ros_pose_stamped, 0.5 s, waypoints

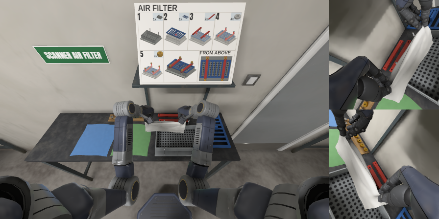R 508 -103 232, 0 0 -100, 87 49 0, 0, tips 13 39 126, 20 52 126, 5 52 127, -13 47 122, -28 49 109. L 511 87 232, 0 0 -100, -86 51 0, 0, tips 16 -36 125, 21 -49 125, 4 -49 125, -13 -47 121, -28 -49 109. Base. Head 0 49. Camera 112 -3 789, 66 0 -75, 0 -100 0
right_pose: {position: {x: 0.5076, y: -0.1031, z: 0.2317}, orientation: {x: -0.504, y: -0.864, z: -0.001, w: 0.002}}
right_gripper: {position: 0.0000}
right_thumb: {thumb_x: 0.0132, thumb_y: 0.0393, thumb_z: 0.1262}
right_index: {index_x: 0.0198, index_y: 0.0520, index_z: 0.1261}
right_middle: {middle_x: 0.0045, middle_y: 0.0517, middle_z: 0.1266}
right_ring: {ring_x: -0.0127, ring_y: 0.0473, ring_z: 0.1219}
right_little: {little_x: -0.0281, little_y: 0.0489, little_z: 0.1094}
left_pose: {position: {x: 0.5105, y: 0.0872, z: 0.2324}, orientation: {x: 0.495, y: -0.869, z: 0.001, w: 0.001}}
left_gripper: {position: 0.0000}
left_thumb: {thumb_x: 0.0156, thumb_y: -0.0362, thumb_z: 0.1252}
left_index: {index_x: 0.0209, index_y: -0.0494, index_z: 0.1253}
left_middle: {middle_x: 0.0044, middle_y: -0.0494, middle_z: 0.1253}
left_ring: {ring_x: -0.0126, ring_y: -0.0471, ring_z: 0.1214}
left_little: {little_x: -0.0280, little_y: -0.0492, little_z: 0.1091}
base: {forward: 0.0000, left: 0.0000, turn_left: 0.000}
head: {pan: 0.001, tilt: 0.850}

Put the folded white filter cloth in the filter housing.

right_pose: {position: {x: 0.5075, y: -0.1024, z: 0.2320}, orientation: {x: -0.504, y: -0.864, z: 0.000, w: 0.001}}
right_thumb: {thumb_x: 0.0168, thumb_y: 0.0634, thumb_z: 0.1177}
right_index: {index_x: 0.0202, index_y: 0.0391, index_z: 0.1216}
right_middle: {middle_x: 0.0049, middle_y: 0.0441, middle_z: 0.1227}
right_ring: {ring_x: -0.0126, ring_y: 0.0477, ring_z: 0.1218}
right_little: {little_x: -0.0280, little_y: 0.0489, little_z: 0.1094}
left_pose: {position: {x: 0.5105, y: 0.0884, z: 0.2324}, orientation: {x: 0.495, y: -0.869, z: 0.001, w: 0.001}}
left_thumb: {thumb_x: 0.0163, thumb_y: -0.0554, thumb_z: 0.1184}
left_index: {index_x: 0.0202, index_y: -0.0397, index_z: 0.1215}
left_middle: {middle_x: 0.0046, middle_y: -0.0457, middle_z: 0.1234}
left_ring: {ring_x: -0.0125, ring_y: -0.0473, ring_z: 0.1211}
left_little: {little_x: -0.0279, little_y: -0.0492, little_z: 0.1091}
base: {forward: 0.0022, left: -0.0729, turn_left: -0.001}
